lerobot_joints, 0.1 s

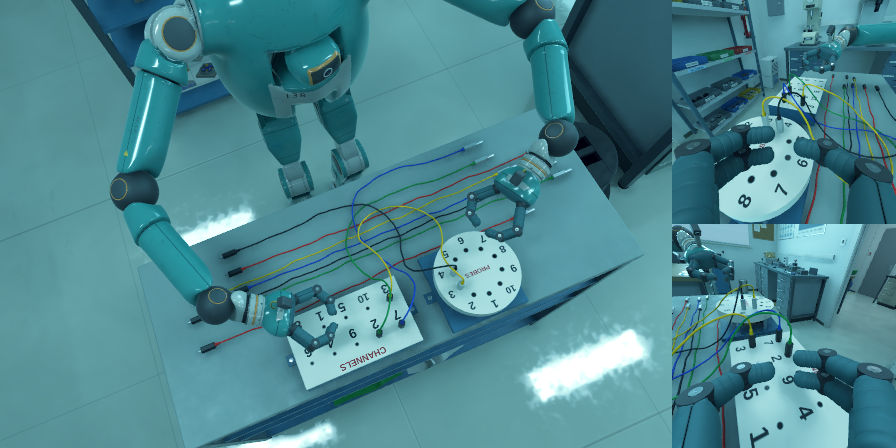R joints 60 52 -38 70 128 -46 12, 656 -151 121, 42 85 -33, 91 -40 13, 17, tips 0 -17 129, 12 17 130, -12 17 130. L joints 55 63 -37 83 131 -44 16, 607 183 147, 39 -85 -35, -92 -38 -11, 18, tips 0 18 129, 12 -17 130, -12 -17 130. Torso joints 457. Base. Camera 863 -158 1121, -37 8 -93, 37 93 -7
{"right_j1.pos": 59.8, "right_j2.pos": 51.5, "right_j3.pos": -38.0, "right_j4.pos": 69.8, "right_j5.pos": 127.6, "right_j6.pos": -45.6, "right_j7.pos": 11.6, "right_grip.pos": 13, "right_thumb_x.pos": 0.0, "right_thumb_y.pos": -17.3, "right_thumb_z.pos": 129.0, "right_index_x.pos": 11.5, "right_index_y.pos": 16.7, "right_index_z.pos": 130.4, "right_middle_x.pos": -11.5, "right_middle_y.pos": 16.6, "right_middle_z.pos": 130.4, "left_j1.pos": 54.9, "left_j2.pos": 62.8, "left_j3.pos": -37.4, "left_j4.pos": 83.3, "left_j5.pos": 131.4, "left_j6.pos": -44.3, "left_j7.pos": 16.3, "left_grip.pos": 14, "left_thumb_x.pos": 0.0, "left_thumb_y.pos": 18.0, "left_thumb_z.pos": 129.4, "left_index_x.pos": 11.5, "left_index_y.pos": -16.8, "left_index_z.pos": 130.5, "left_middle_x.pos": -11.5, "left_middle_y.pos": -16.7, "left_middle_z.pos": 130.3, "t1.pos": 456.8, "forward.pos": 0.0, "left.pos": 0.0, "turn_left.pos": 0.0}

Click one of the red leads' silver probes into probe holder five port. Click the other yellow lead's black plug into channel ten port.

{"right_j1.pos": 62.5, "right_j2.pos": 59.9, "right_j3.pos": -43.3, "right_j4.pos": 75.5, "right_j5.pos": 125.4, "right_j6.pos": -47.9, "right_j7.pos": 17.1, "right_grip.pos": 13, "right_thumb_x.pos": 0.0, "right_thumb_y.pos": -17.9, "right_thumb_z.pos": 129.5, "right_index_x.pos": 11.5, "right_index_y.pos": 16.7, "right_index_z.pos": 130.4, "right_middle_x.pos": -11.5, "right_middle_y.pos": 17.2, "right_middle_z.pos": 130.7, "left_j1.pos": 57.7, "left_j2.pos": 70.5, "left_j3.pos": -40.8, "left_j4.pos": 87.0, "left_j5.pos": 128.6, "left_j6.pos": -48.2, "left_j7.pos": 20.5, "left_grip.pos": 14, "left_thumb_x.pos": 0.0, "left_thumb_y.pos": 18.3, "left_thumb_z.pos": 129.5, "left_index_x.pos": 11.5, "left_index_y.pos": -17.4, "left_index_z.pos": 130.6, "left_middle_x.pos": -11.5, "left_middle_y.pos": -17.3, "left_middle_z.pos": 130.4, "t1.pos": 455.5, "forward.pos": -0.2, "left.pos": 0.1, "turn_left.pos": 0.0}
